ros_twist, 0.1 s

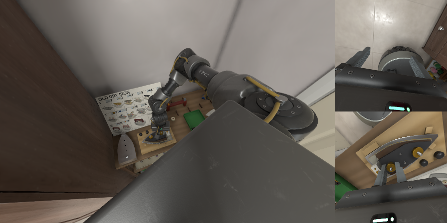R 396 -233 868, 0 0 -100, 61 79 0, 23. L -57 451 570, 0 0 -100, 93 -36 0, 110. Base. Head -40 55. Camera 105 -47 1609, 44 -37 -82, -64 -77 0

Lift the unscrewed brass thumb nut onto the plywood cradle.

right_twist: {linear: {x: 0.000, y: -0.001, z: 0.054}, angular: {x: 0.00, y: 0.00, z: 0.00}}
right_gripper: {position: 0.018}
left_twist: {linear: {x: 0.000, y: 0.000, z: 0.000}, angular: {x: 0.00, y: 0.00, z: 0.00}}
left_gripper: {position: 0.110}
cmd_vel: {linear: {x: 0.000, y: 0.000}, angular: {z: 0.00}}
head: {pan: 0.00, tilt: 0.00}
